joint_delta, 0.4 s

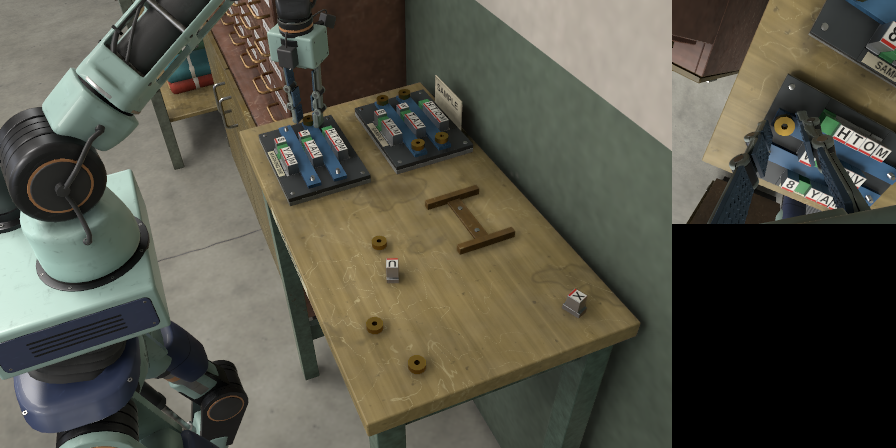R joints -11 56 47 89 -46 56 -150, 439 369 912, -1 0 -100, 68 -73 -1, 35. Torso joints 408. Base. Camera 182 -706 1622, 19 71 -68, 94 -34 -9

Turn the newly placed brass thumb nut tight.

R515511526503473510365500 B500500500
